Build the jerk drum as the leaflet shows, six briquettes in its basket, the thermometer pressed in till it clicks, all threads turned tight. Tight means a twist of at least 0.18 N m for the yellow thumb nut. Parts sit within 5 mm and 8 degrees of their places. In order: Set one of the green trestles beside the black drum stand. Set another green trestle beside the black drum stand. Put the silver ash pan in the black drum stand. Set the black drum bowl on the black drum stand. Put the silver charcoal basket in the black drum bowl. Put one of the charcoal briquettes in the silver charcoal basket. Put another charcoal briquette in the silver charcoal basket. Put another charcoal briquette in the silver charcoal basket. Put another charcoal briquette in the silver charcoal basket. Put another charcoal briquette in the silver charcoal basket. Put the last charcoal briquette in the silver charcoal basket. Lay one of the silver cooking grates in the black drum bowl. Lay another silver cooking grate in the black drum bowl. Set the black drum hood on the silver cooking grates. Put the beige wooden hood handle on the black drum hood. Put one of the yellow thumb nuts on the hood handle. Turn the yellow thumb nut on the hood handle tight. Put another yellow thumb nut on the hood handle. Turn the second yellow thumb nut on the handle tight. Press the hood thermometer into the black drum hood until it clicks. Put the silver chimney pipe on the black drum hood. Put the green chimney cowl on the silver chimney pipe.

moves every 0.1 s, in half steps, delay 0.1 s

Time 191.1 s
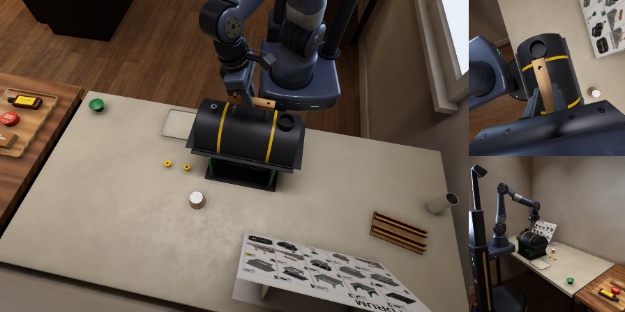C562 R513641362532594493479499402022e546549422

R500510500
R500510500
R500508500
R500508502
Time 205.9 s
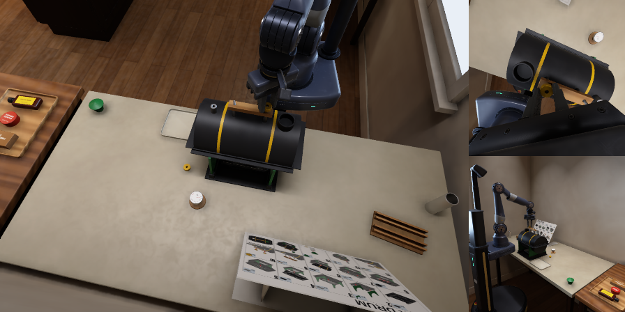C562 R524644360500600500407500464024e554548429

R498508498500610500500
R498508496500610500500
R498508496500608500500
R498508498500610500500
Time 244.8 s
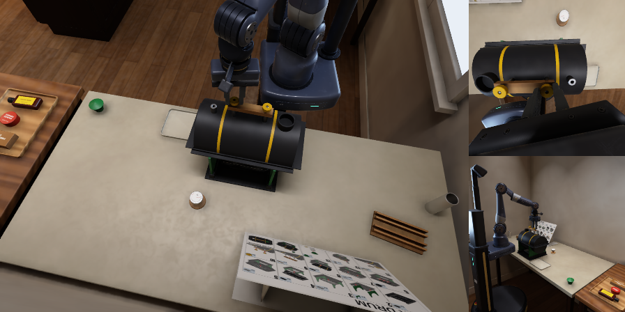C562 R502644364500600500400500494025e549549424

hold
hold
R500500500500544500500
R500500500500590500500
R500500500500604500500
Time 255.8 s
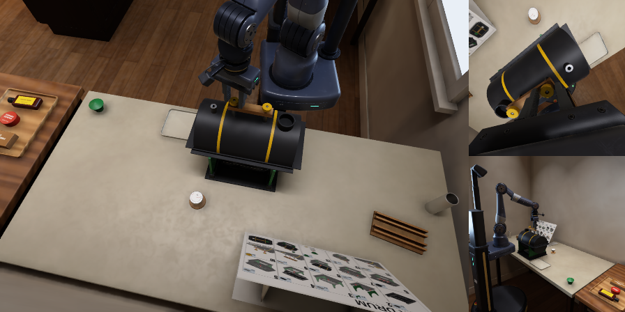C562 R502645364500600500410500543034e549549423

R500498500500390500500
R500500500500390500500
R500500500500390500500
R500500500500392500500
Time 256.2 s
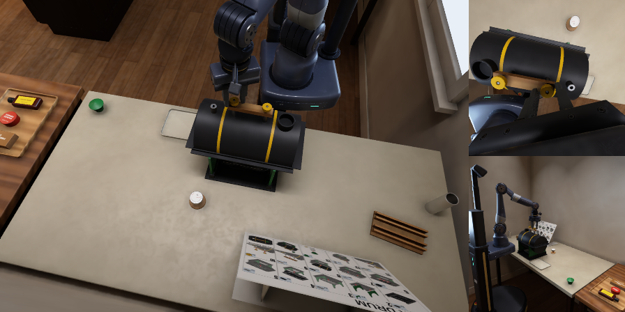C562 R502645364500600500408500462034e549549423

R500500500500392500500
R500500502500390500500
R500500502500390500500
R498500500500392500500
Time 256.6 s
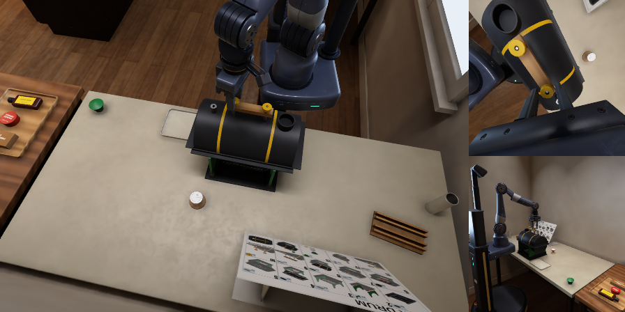C562 R502645364500600500465500406034e549549423

R500500500500392498500
R500500500500390498500
R500498500498398500500
R500498500498438500500
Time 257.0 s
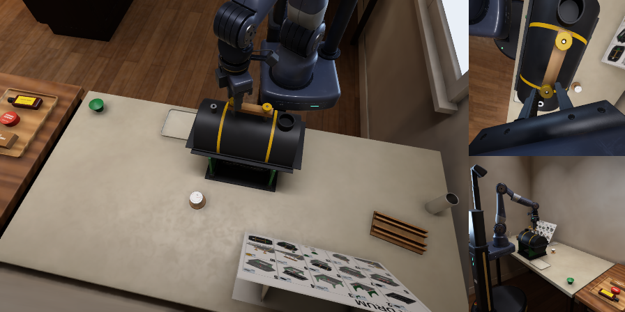C562 R502645364500600500545500411034e549549423

hold
hold
R498500500500500500478
hold
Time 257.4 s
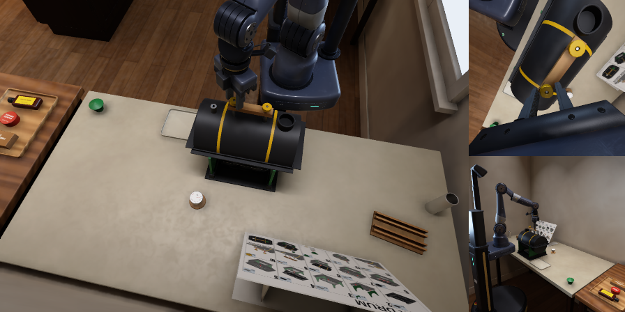C562 R502644364500600500561500420034e549549424

hold
hold
hold
hold
R500500500500546500500
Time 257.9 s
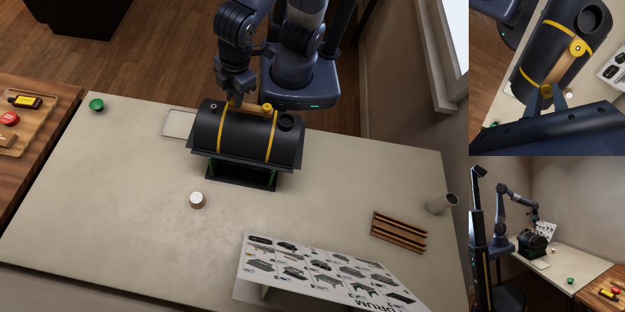C562 R502644364500600500561500421023e549549423

R500500500500592500500
R500500500500608500500
R500500500500610500500
R500500500502610500500
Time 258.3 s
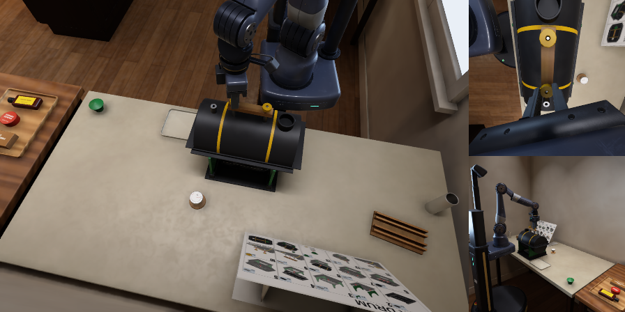C562 R502645364500600500500500400023e549549423

R500500500502608500500
R500500500500608500500
R500500500500608500500
R500500500500610500500
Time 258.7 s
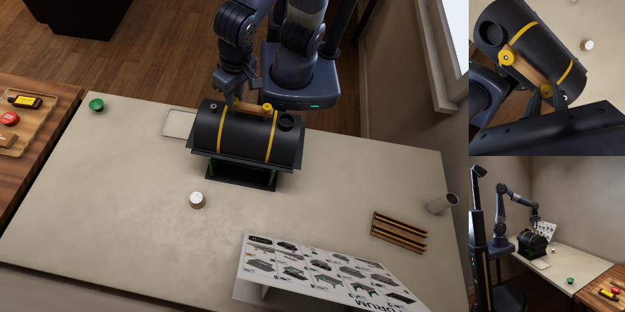C562 R502645364500600500426500432023e549549424

R500500500500608500500
R500500500500608500500
R500500500500608500500
R500500500500608498500
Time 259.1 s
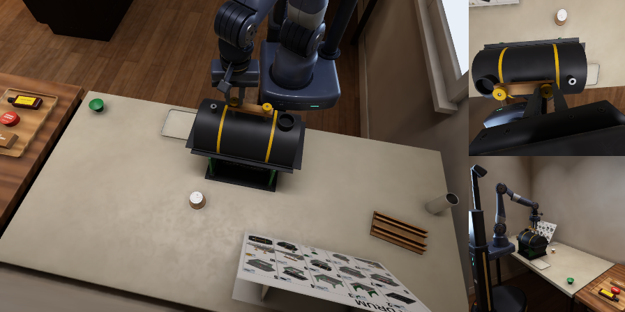C562 R502645364500600500400500508023e549549424

R500500500500610498500
R500500500500610500500
R500500500500610500500
R500500500500610500500
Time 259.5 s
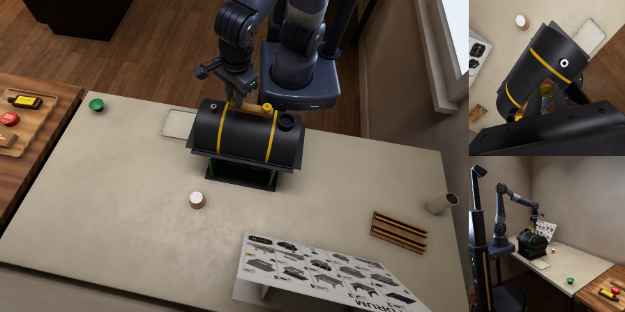C562 R502645364500600500439500579023e549549423

R500500500500608500500
R500500500500608500500
R500500500500608500500
R500500500500610500500
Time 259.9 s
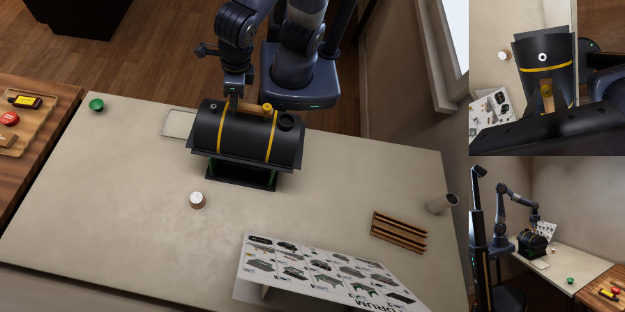C562 R502645364500600500517500599023e549549423

R500500500500610500500
R500500500500610500500
R500500500500608500500
R500500500500608500500
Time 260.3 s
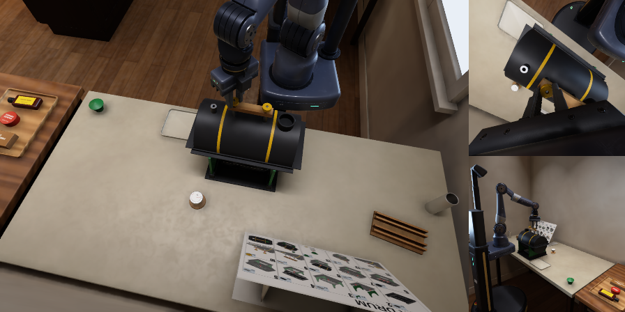C562 R502645364500600500584500555023e549549423

R500500502500610500500
R500500502500610500500
R500500502500602500511
R500500502500562500500
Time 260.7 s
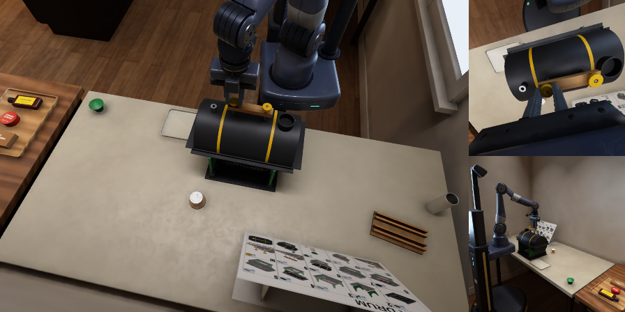C562 R502645364500600500597500475023e549549423

hold
hold
R500500500500492500500
R500500500500454500500
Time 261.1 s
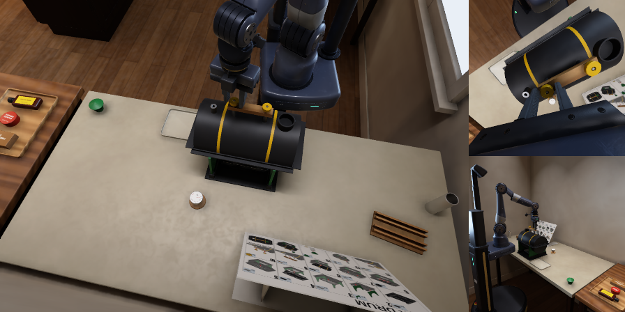C562 R502645364500600500592499460034e549549423

R500500500500414500500
R500498500500394500500
R500498500500392500500
R500500500500392500500
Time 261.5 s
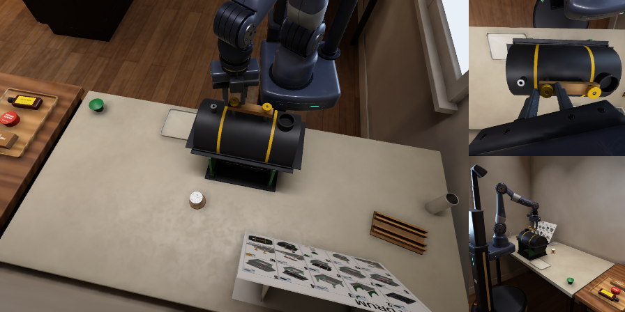C562 R502645364500600500598500522034e549549423

R500500500500392500500
R500500500500392500500
R500500500498390500500
R500500500498392500500
